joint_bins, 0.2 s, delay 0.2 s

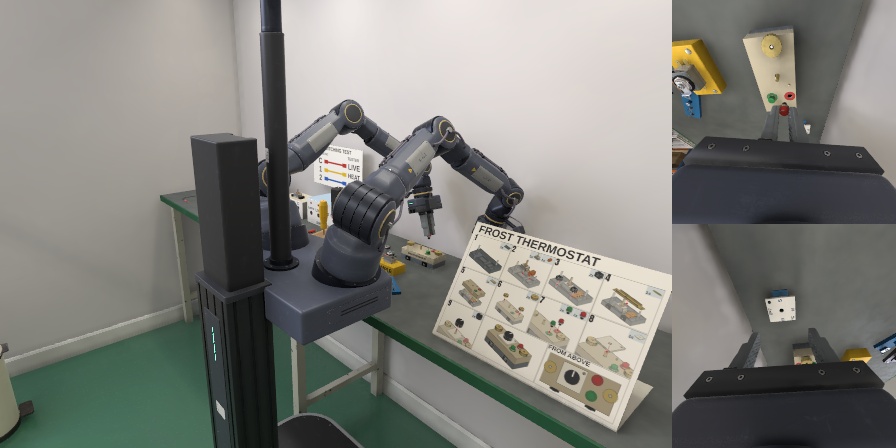R joints -19 73 -50 62 54 65 61, 619 -147 81, 1 34 -94, -100 2 0, 69. L joints -9 64 0 66 0 54 90, 586 27 107, -6 -34 -94, 98 -18 0, 13. Torso joints 583. Base. Camera -572 -877 612, 60 73 -31, 77 -64 0

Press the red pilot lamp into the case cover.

128 128 128 128 128 128 128 159 128 130 126 128 129 125 133 18 128 128 128 128
